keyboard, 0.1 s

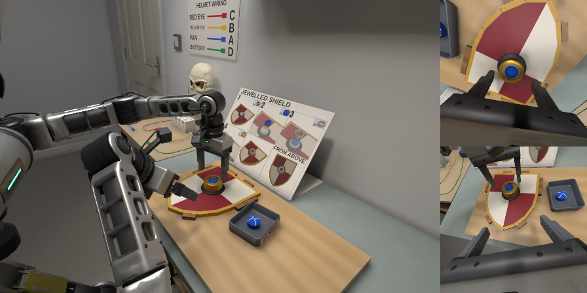R -101 336 472, 38 72 59, 85 0 -53, 108. L -11 381 625, 3 100 0, -78 2 62, 78. Base. Camera 471, 1 43 90, 100 -3 0

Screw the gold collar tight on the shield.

L> a2 r5 w6 l4 z4
